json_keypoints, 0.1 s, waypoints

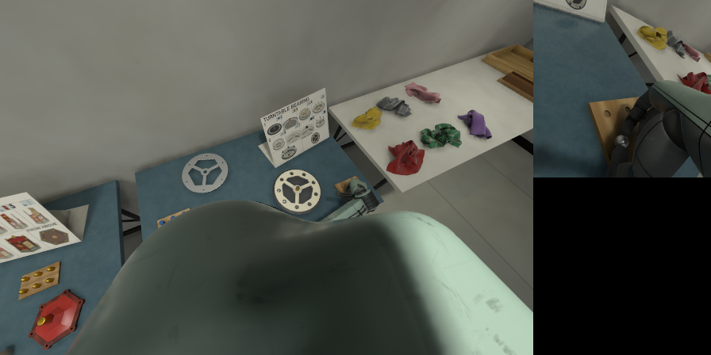R 206 -580 788, 0 0 -100, 58 -81 0, 9, tips 22 35 129, 24 72 131, 8 53 89, -14 48 79. Base. Camera 86 -30 1678, 41 -22 -89, -47 -88 0
{"arm": {"points": [206.3, -579.6, 908.3, 197.8, -568.4, 788.3, 214.6, -591.7, 788.3], "thumb": [22.4, 34.8, 128.8], "index": [24.3, 72.3, 130.9], "middle": [8.3, 52.8, 89.1], "ring": [-13.7, 48.2, 79.3]}, "base": [0.0, 0.0, 0.000]}

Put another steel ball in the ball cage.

{"arm": {"points": [205.9, -579.3, 908.1, 197.5, -568.3, 788.1, 213.9, -591.1, 788.1], "thumb": [22.4, 36.1, 127.8], "index": [24.5, 70.0, 129.1], "middle": [8.3, 52.8, 89.2], "ring": [-13.7, 48.3, 78.9]}, "base": [0.2, 0.0, 0.000]}
